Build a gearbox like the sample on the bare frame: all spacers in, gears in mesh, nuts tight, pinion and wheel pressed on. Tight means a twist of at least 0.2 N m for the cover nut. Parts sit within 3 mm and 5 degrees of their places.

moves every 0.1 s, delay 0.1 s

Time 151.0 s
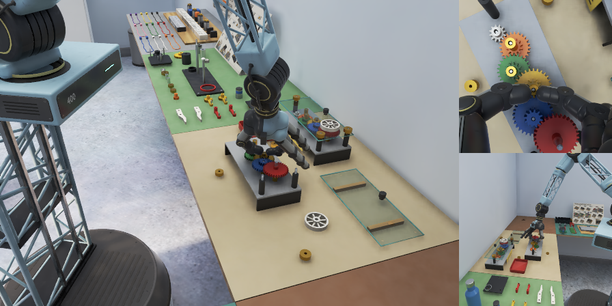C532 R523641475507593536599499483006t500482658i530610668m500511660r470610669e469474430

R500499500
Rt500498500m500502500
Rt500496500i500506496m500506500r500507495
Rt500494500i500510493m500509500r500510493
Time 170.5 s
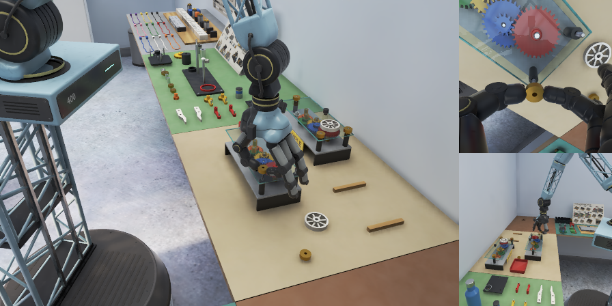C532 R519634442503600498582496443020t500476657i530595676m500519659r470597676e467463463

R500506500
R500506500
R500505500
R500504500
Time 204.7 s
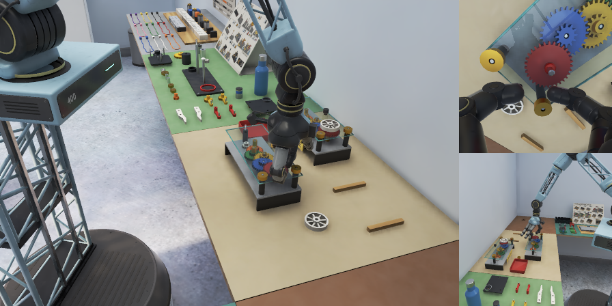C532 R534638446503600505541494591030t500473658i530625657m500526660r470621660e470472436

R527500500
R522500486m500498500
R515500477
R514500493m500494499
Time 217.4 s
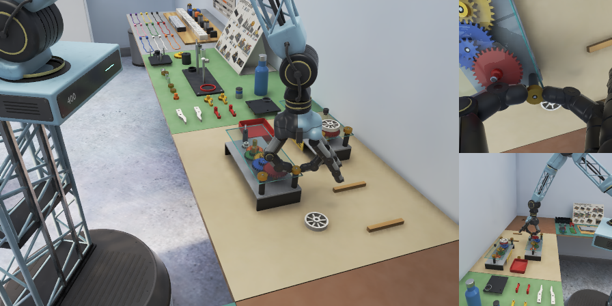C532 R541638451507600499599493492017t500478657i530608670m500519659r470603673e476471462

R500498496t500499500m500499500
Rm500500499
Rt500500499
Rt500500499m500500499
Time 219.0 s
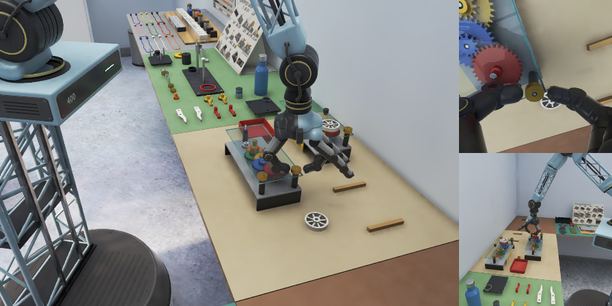C532 R541638450507600499599493492031t500471658i530624657m500526660r470624657e476471461

R499489501500498500500
R499478506500493500500
R497473524501477499500t500501500
R496478542502460498500
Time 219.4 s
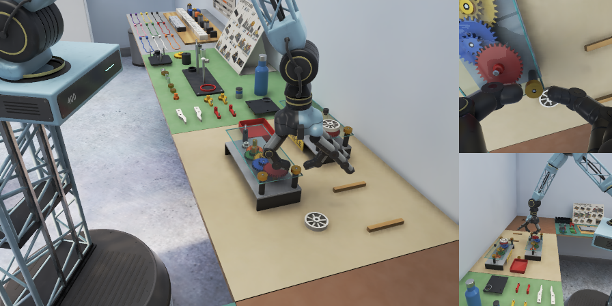C532 R541633451508600500600492499031t500471658i530624657m500526660r470624657e471466461

R495486552502450497500
R495492553502447497500
R495498551503446498500
R496502549504446499500
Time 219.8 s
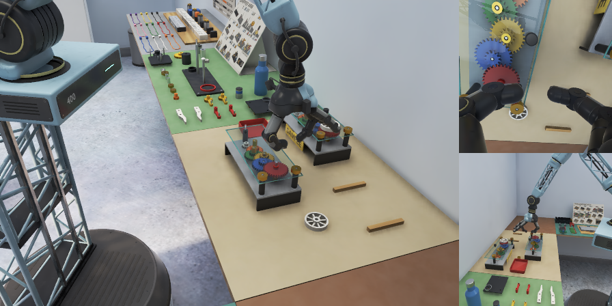C532 R539627472509599508576488564031t500472658i530624657m500526660r470624657e468464455

R497505547504447500500
R496507546504447501500
R497510544505446501500
R497513543505446502500e524533486
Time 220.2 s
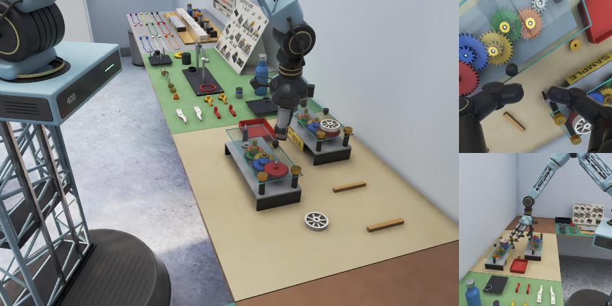C532 R537629491499599516512485598031t500472658i530624657m500526660r470624657e474472447

R498517543504447502500
R498522545503448502500
R497533542502450503500
R498542536502454503500
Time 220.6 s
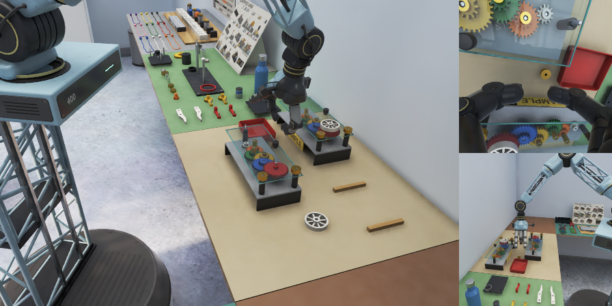C532 R536636509484598514442479579031t500472658i530624657m500526660r470624657e486489448

R498541523501470502500
R499532510501486500500
R499517501
R500507499
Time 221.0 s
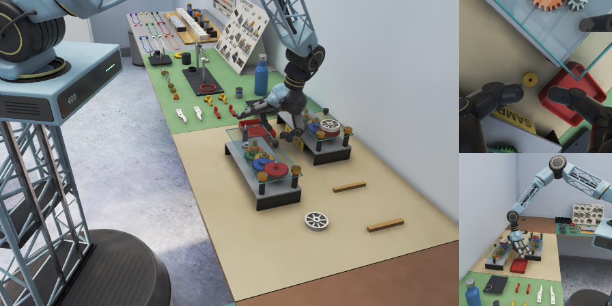C532 R535651517477597508418477551031t500472658i530624657m500526660r470624657e494502452

hold
R499499499500500500500
R500499499
hold
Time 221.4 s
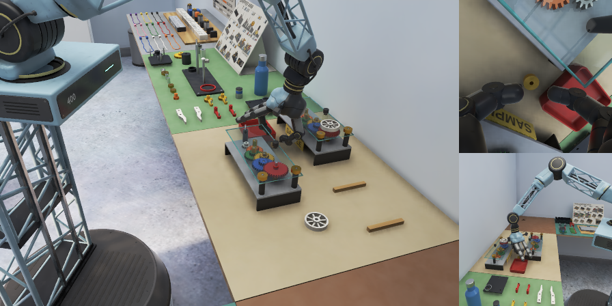C532 R535652516478597508418477552031t500472658i530624657m500526660r470624657e494502452

R500503500
R500507500
R500511499
R500513500
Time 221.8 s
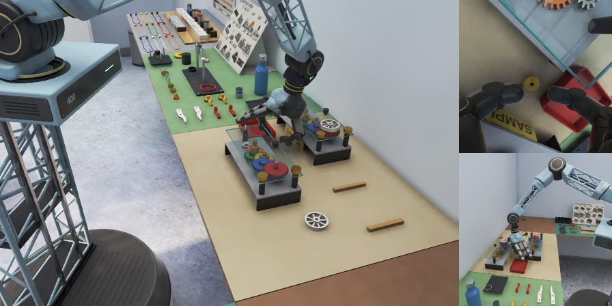C532 R535654516478597508418477552031t500472658i530624657m500526660r470624657e495504452

R500512500
R500510500
R500507500t500503500m500497500
R500504500t500504500m500495500
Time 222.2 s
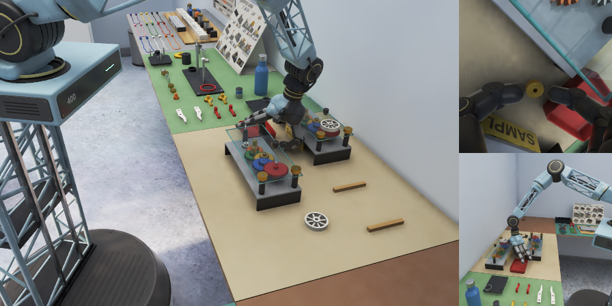C532 R535659516478597508418477552030t500472658i530624657m500526660r470624657e496507453

R501502500499500500500t500504500m500495500
Rt500504500m500495500
R500501500t500503500m500495500
Rt500503500m500501500
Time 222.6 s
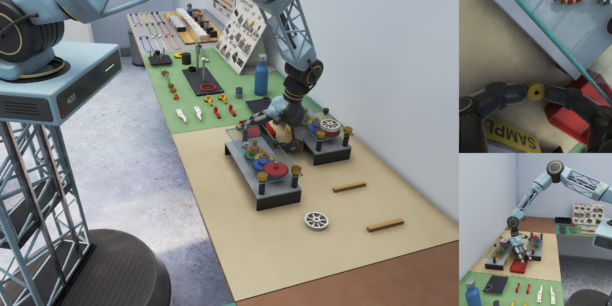C532 R535659516477597508418477552021t500477658i530624657m500521660r470624657e497508453

Rt500499500m500499500
Rt500500498i500499501m500496498r500498502
R500500500t500501499i500496503m500494498r500495504
Rt500502499i500495504r500494505
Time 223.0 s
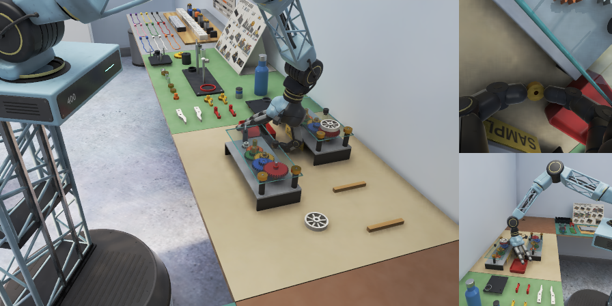C532 R535659516477597508418477552020t500477658i530624658m500520660r470623658e497508453

Ri500495504r500493505
Rt500503499i500493506r500495504
R500499500i500492506m500496499r500495504
R500497500m500494498r500495504
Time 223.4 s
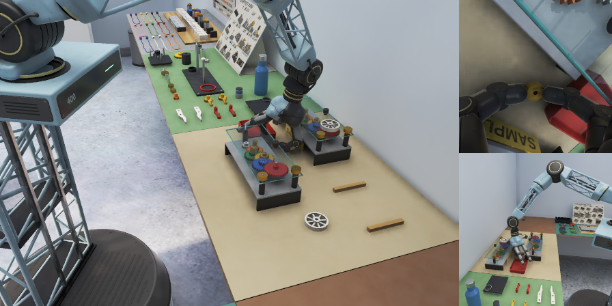C532 R535659516478597508418477552018t500477657i530617663m500519659r470616663e496507453

R500495500t500504498i500497502m500493497r500493505
R500492500i500495503m500492496r500492505
R500489500t500505498i500493504m500491496r500492505
R500486500t500505498i500492505r500492505
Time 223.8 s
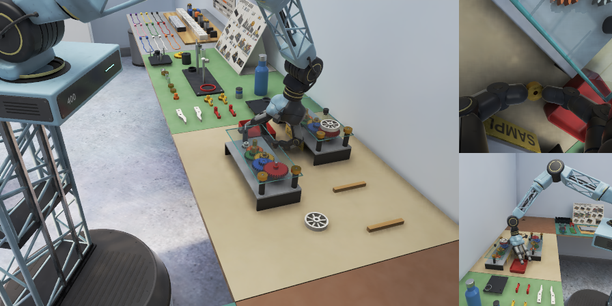C532 R535657516478597508418477552017t500478657i530610668m500518660r470608669e495505453

R500484500i500492505m500490495r500492505
R500483500i500492504r500492504
R499483500
R499485500t500505499i500496502r500496502
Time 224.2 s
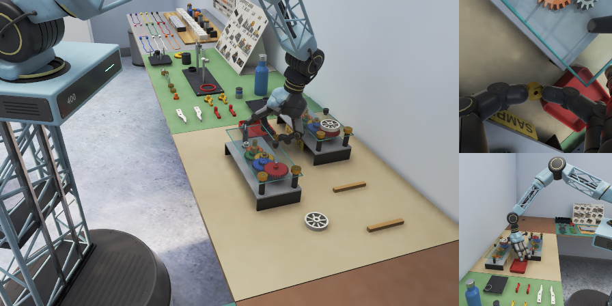C532 R535651516478597508418477552016t500479657i530600674m500518660r470599675e493501452

R500491499i500496502r500497501
hold
hold
R500500500
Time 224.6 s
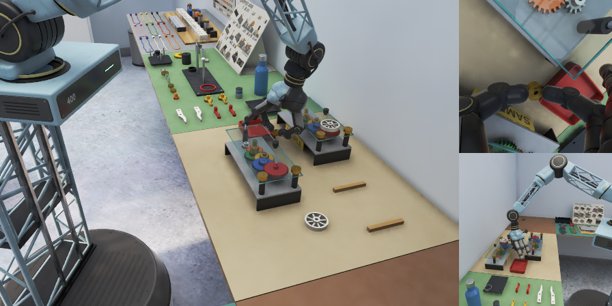C532 R535648516478597508418477552016t500479657i530596676m500518661r470595676e493499452

hold
R500496500
R500491500
R499483500i500499500m500489493
R498476499501501501500
